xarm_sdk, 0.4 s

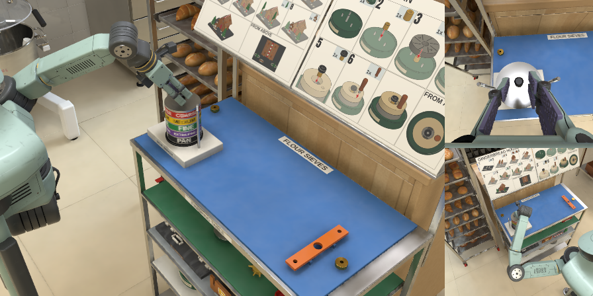R 731 31 191, 56 -15 -82, -27 -96 -1, 36. Camera -110 -838 962, 59 50 -63, 65 -76 0
arm.set_servo_cartesian([730.7, 31.4, 191.1, -179.1, -35.4, -16.4])
arm.set_gripper_position(254)

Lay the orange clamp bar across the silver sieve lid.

arm.set_servo_cartesian([708.2, -12.3, 226.9, -179.2, -31.3, -15.8])
arm.set_gripper_position(353)
